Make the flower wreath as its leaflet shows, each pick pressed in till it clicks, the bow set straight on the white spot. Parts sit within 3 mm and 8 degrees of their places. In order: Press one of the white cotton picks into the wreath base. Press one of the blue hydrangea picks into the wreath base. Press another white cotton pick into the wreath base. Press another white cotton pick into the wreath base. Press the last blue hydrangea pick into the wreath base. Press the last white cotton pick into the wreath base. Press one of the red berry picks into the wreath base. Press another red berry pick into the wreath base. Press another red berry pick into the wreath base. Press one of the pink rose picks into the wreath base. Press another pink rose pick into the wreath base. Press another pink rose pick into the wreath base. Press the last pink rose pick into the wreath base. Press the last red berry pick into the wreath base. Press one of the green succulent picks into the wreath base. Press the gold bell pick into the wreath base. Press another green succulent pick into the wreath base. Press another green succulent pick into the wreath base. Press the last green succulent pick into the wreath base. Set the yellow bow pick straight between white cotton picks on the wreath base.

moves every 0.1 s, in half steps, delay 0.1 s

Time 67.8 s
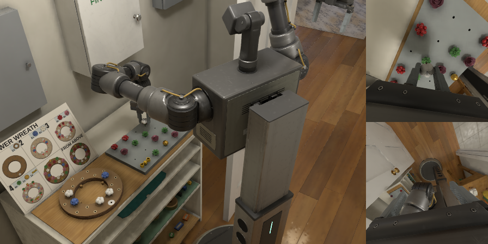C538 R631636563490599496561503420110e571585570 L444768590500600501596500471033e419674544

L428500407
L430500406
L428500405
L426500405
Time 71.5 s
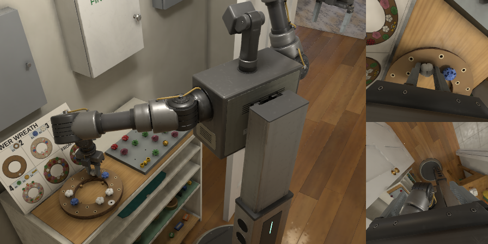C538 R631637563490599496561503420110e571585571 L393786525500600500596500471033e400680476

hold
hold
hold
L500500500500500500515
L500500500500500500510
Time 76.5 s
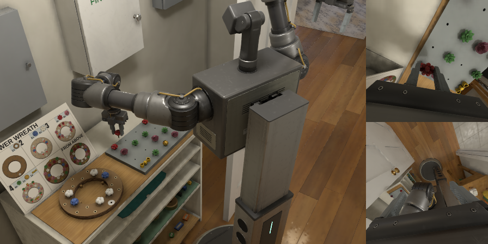C538 R631637564490599496560503420110e571585571 L413769572500600500596500471033e406674520

L439494403
L439498403
L440500406
L440500406
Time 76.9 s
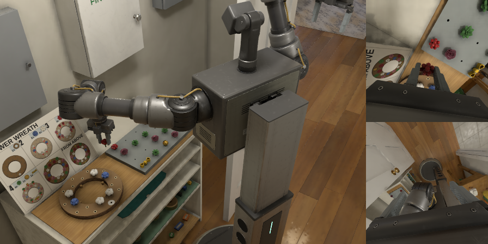C538 R631636563490599496561503420110e571585571 L401767553500600500596500471033e400672500

L438500405
L439504403e499496416
Re500500498 L440514406
L443524412
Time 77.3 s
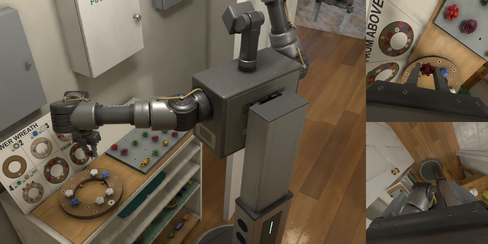C538 R631636563490599496561503420110e571585571 L389768534501600500596499471033e399672482

L454538429
L466544448
L481542472
L494530491
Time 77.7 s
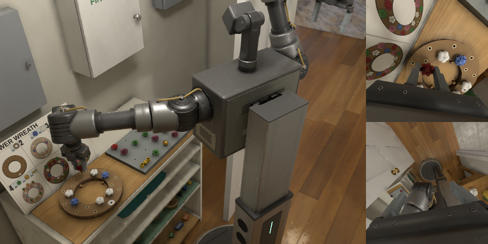C538 R631636563490599496560503420110e571585571 L380776520501600500596499471033e400675472

L500518500
L502506502
hold
hold
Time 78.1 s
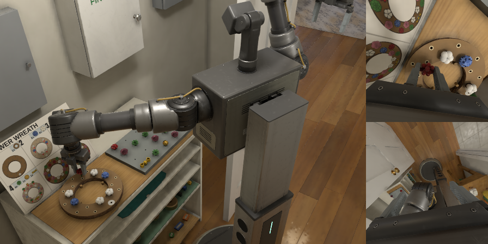C538 R631637563490599496561503420110e571585571 L380779520500600500596500471033e400677472

hold
L500502500
L500506500
L500510500
L500512500
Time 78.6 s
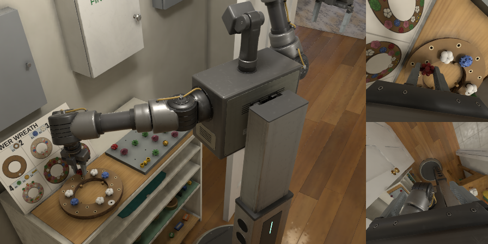C538 R631636563490599496561503420110e571585571 L380779520500600500596500471033e400677472

L500512500
L500512500
L500512500
L502512500
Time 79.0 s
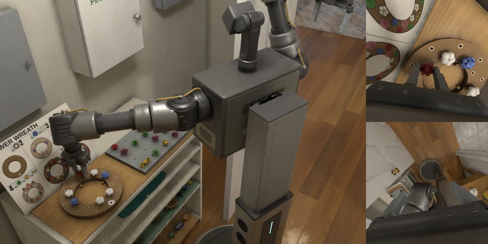C538 R631636563490599496561503420110e571585571 L380782520500600500596500471033e400678473

L502512500
L500512500
L500512500
L500512500
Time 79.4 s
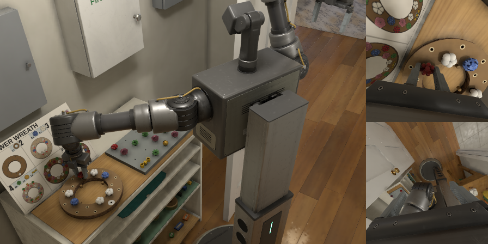C538 R631636563490599496561503420110e571585571 L380784520500600500596500471033e400680474

L500510500
L500506500
L500506500
hold
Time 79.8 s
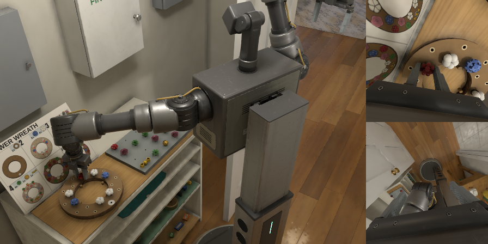C538 R632637563490599496561503420110e571585571 L380786520500600500596500471033e400680475

hold
L498502500
hold
hold
hold
L500500500500500500500
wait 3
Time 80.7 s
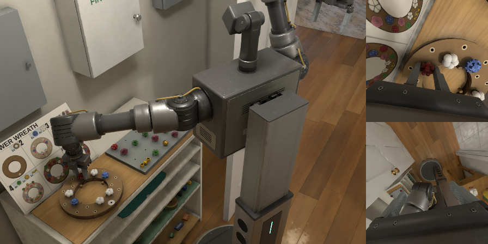C538 R631637563490599496560503420110e571585571 L380786520500600500596500471033e400680474

L500500500500500500515
L500500500500500500510
hold
hold
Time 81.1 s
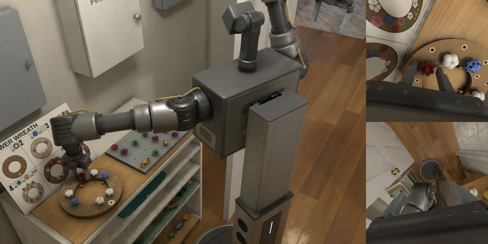C538 R631636563490599496561503420110e571585571 L380786520500600500596500471048e400680474

hold
L500490500
L502474500
L506456509
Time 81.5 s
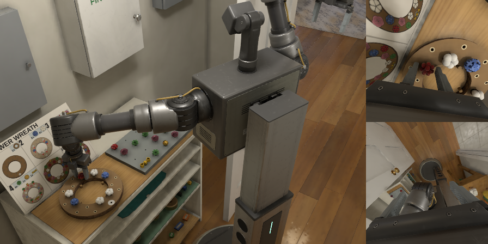C538 R631636563490599496561503420110e571585571 L380785520500600500596500471043e400680474

L516440522
L531444547
L546460573
L555478589
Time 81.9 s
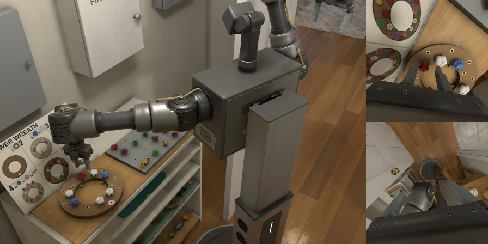C538 R631636563490599496561503420110e571585571 L384774526500600501596500471043e400676473

L556490594e497494581
Re500500500 L558496594e500496588
L558500592e504500589
L558504592e510506590
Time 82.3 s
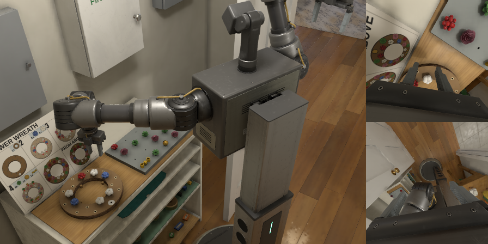C538 R631637564490599496561503420110e571585571 L395772545500600500596500471043e399675489

L558508592
L554516583
L545522569
L529524547
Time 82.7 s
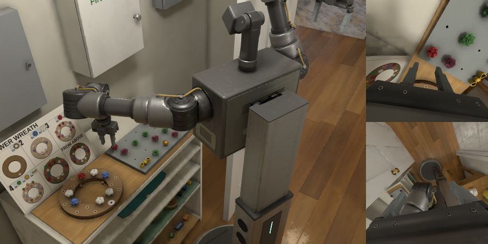C538 R631637563490599496561503420110e571585571 L406775562500600500596500471043e401677507

L515522526
L506516509
hold
hold
